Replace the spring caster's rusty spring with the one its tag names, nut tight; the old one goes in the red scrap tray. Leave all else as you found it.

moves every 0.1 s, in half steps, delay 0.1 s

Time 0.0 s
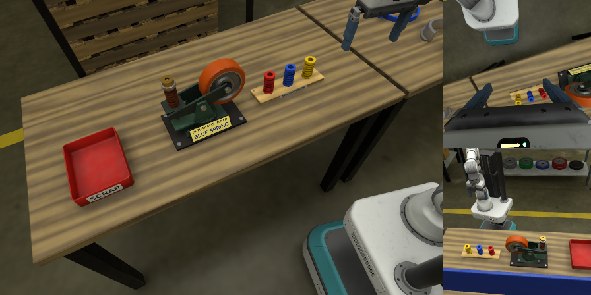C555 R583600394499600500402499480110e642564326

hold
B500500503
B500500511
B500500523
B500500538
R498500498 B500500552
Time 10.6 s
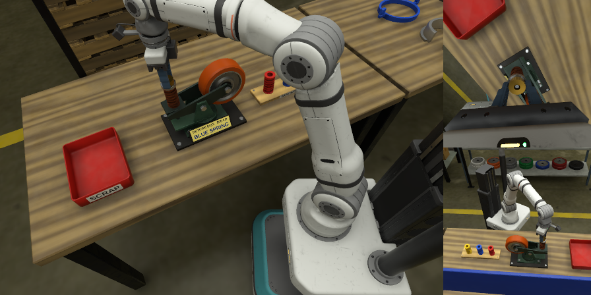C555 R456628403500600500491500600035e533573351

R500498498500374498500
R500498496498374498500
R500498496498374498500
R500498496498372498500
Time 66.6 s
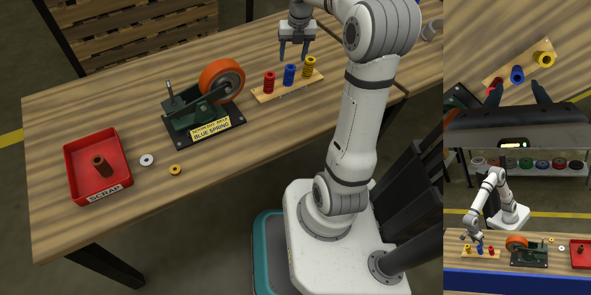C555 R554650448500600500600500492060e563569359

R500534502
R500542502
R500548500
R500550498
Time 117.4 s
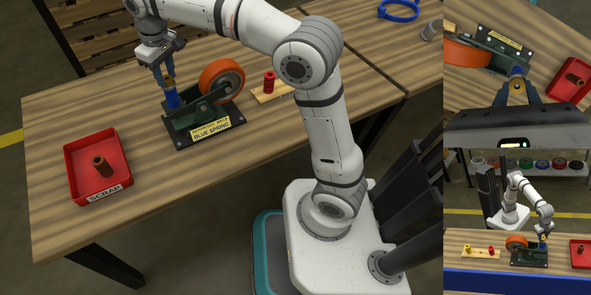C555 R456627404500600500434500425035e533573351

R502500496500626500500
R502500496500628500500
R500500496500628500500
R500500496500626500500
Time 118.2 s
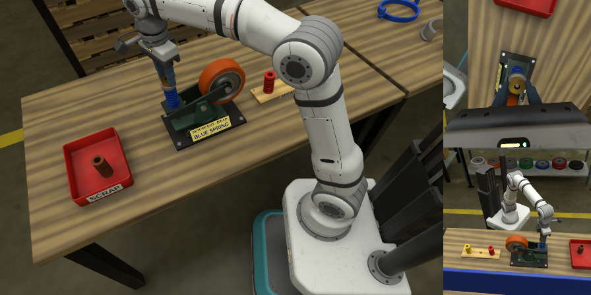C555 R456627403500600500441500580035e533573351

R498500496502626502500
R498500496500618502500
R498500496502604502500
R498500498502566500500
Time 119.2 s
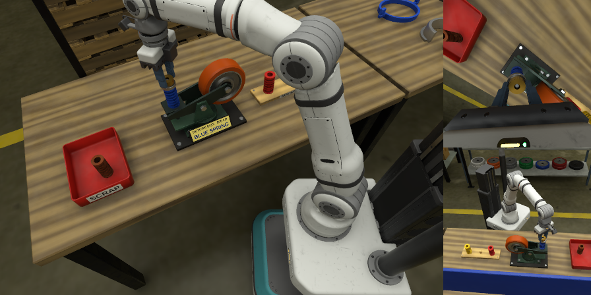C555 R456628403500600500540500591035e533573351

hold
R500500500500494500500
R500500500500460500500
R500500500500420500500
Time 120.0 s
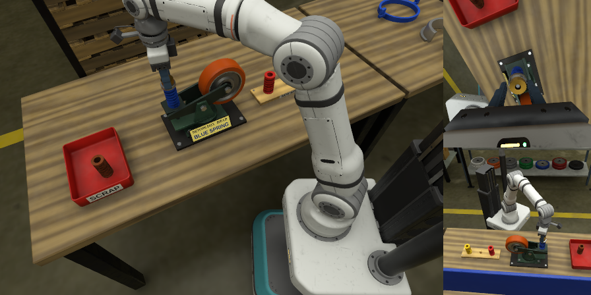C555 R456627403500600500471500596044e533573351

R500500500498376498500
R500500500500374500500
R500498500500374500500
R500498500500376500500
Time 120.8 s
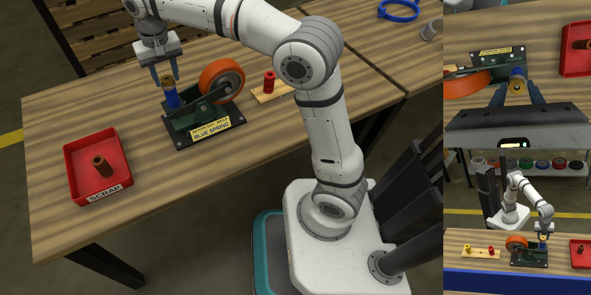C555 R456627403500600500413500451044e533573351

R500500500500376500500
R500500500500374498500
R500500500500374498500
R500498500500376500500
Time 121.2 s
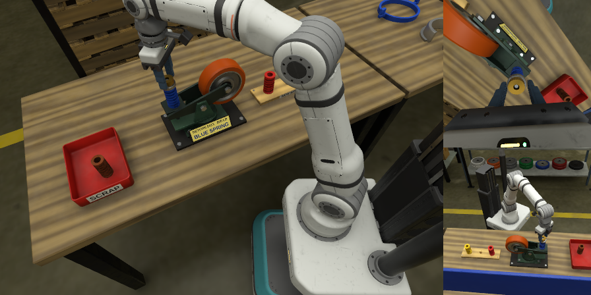C555 R456628403500600500484500401044e533573351

R500500500498376500500
R502500500498374498500
R500500500500374498500
R500500500500376500500
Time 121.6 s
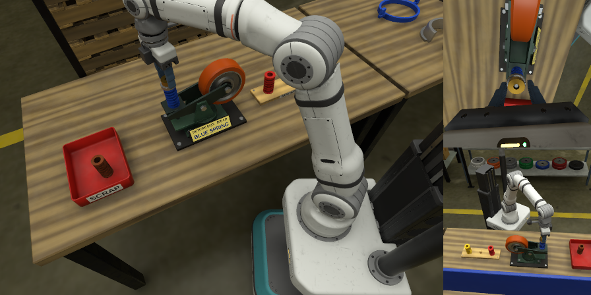C555 R456627403500600500567500426044e533573351

R500498500500384500500
R500500500500398500482
R500500500500436500500
hold
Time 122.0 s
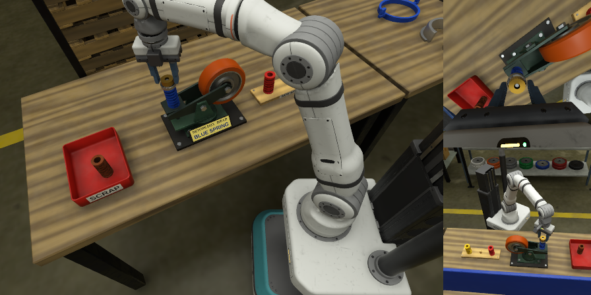C555 R456627403500600500600500499044e533573351

hold
hold
hold
R500500500500504500500
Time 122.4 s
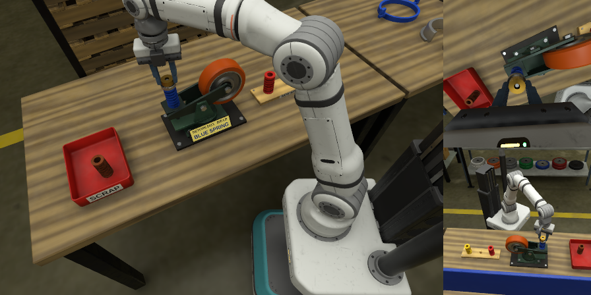C555 R456627403500600500600500510035e533573351

R500500500500524500500
R500500500500550500500
R500500500500582500500
R500500500500606502500
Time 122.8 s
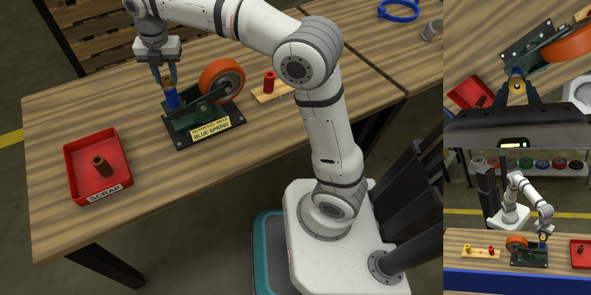C555 R456628403500600500599500486035e533573351

R500500500500618502500
R502500500502622502500
R502500500502622500500
R502500498500622500500
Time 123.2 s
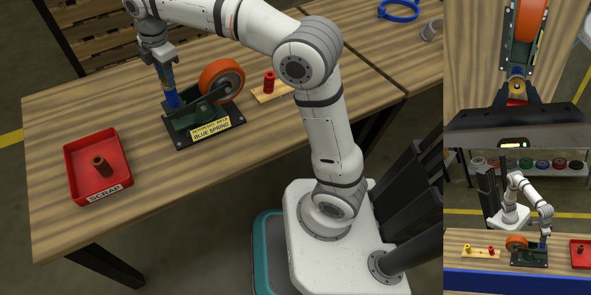C555 R455628403500600500555500416035e533573351

R502500498500622500500
R502500498500622500500
R504500498502622500500
R504498496502622500500
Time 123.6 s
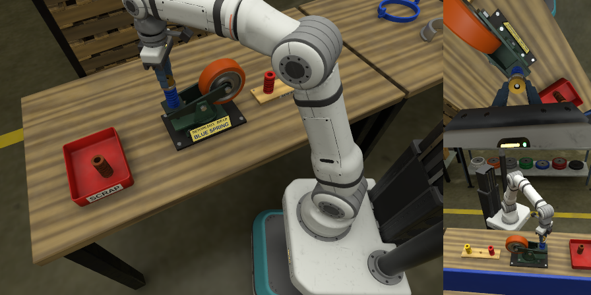C555 R455628403500600500471500404035e532573351

R502498496502622500500
R502498496500622500500
R502498494500622500500
R502498494500622500500
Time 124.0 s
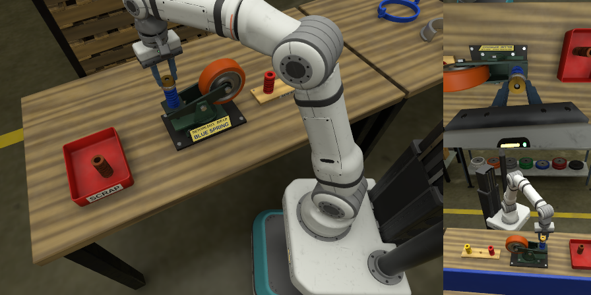C555 R456628404500600500408500461035e533573351

R502498494500620500500
R500498494500620500500
R500498494500622502500
R500498494500618502500
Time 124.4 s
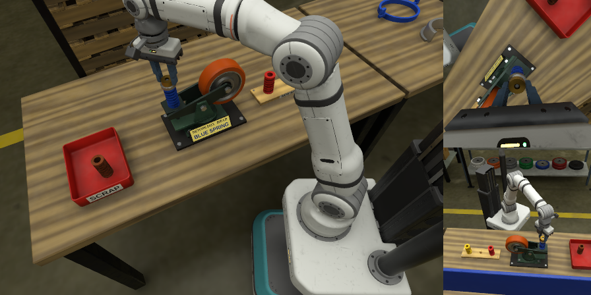C555 R456628404500600500411500545035e533573351

R498498494500598502500
R498498496500576502500
R498498496500570502500
R498498496502572502500
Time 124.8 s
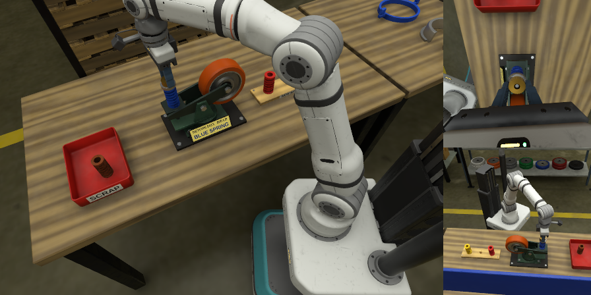C555 R456628404501600500457501590035e533573351

R498498496502572502500
R498498496502570502500
R500498498500566500500
R502500496500562500500
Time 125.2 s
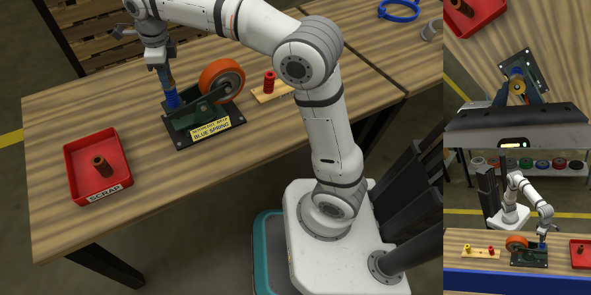C555 R456628403500600500511500599036e533573351

R500500496500554500500
R500500498500542500500
R500500498500526500500
hold
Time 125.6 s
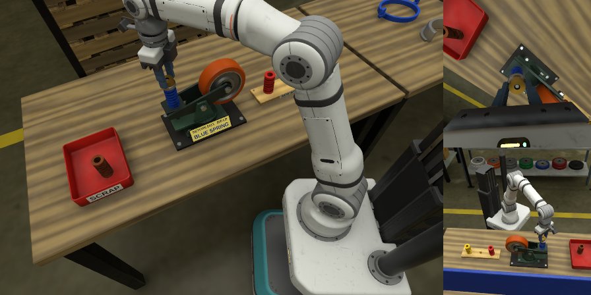C555 R456628403500600500538500593035e533573351

hold
hold
R500498498500502500521
hold
hold
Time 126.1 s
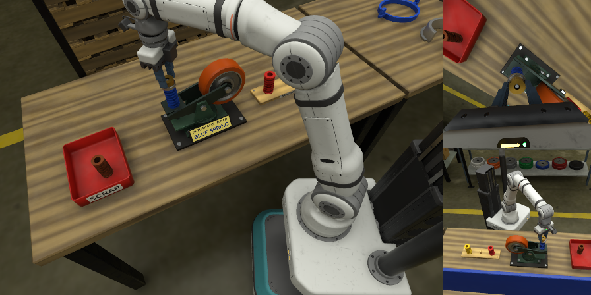C555 R456628403500600500541500591037e533573351

hold
R500500500
hold
R500494500
R500482500
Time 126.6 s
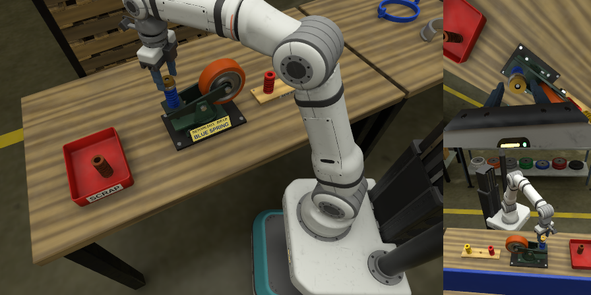C555 R456628403500600500541500591056e533573351

R500460500
R500434500
R510416492
R528410481
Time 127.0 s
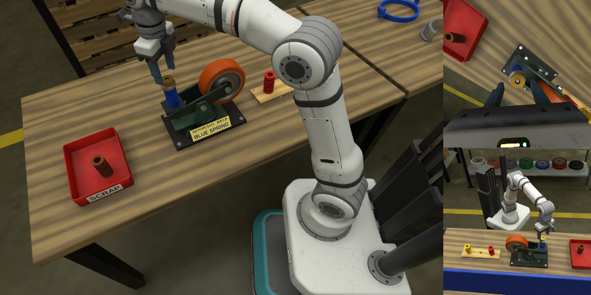C555 R456620403500600500541500591056e532573351

R549418469
R561438461
R557464463
R541482473
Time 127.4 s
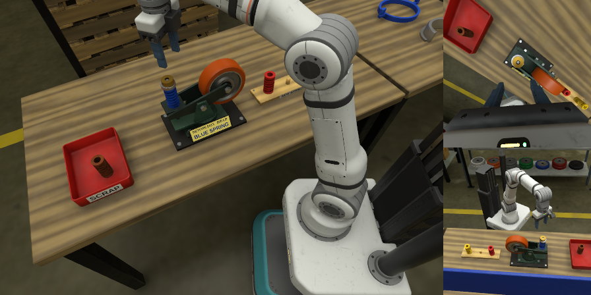C555 R466603396500600500541500591056e542569345

R522492486
hold
hold
R500502500
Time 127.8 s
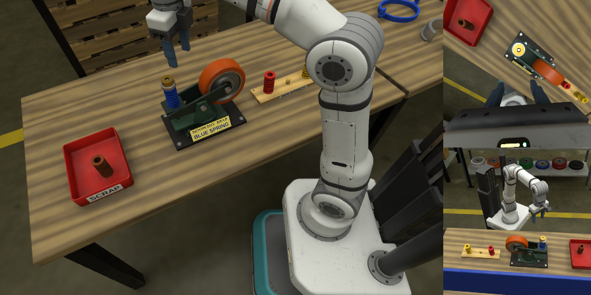C555 R470601393500600500541500591056e544568343

hold
hold
hold
hold
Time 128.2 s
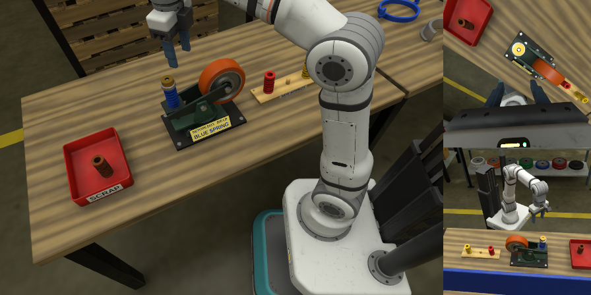C555 R470601393500600500541500591056e545568343

hold
hold
hold
hold
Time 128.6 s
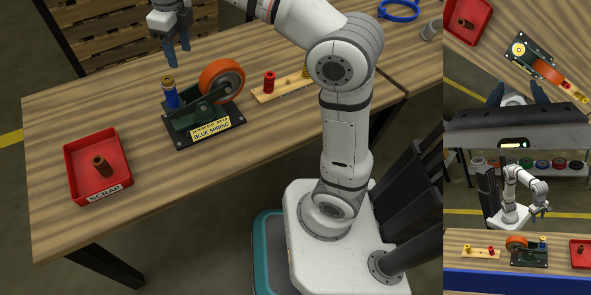C555 R470601393500600500541500591056e544568343

hold
hold
hold
hold
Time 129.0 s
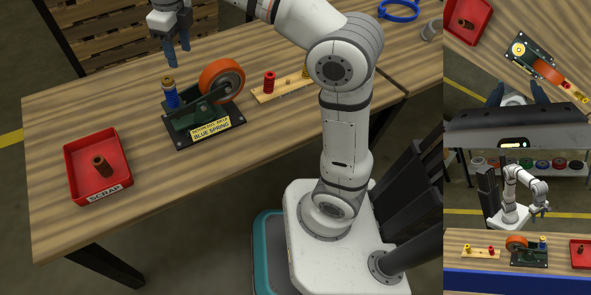C555 R470601393500600500541500591056e544568343

done
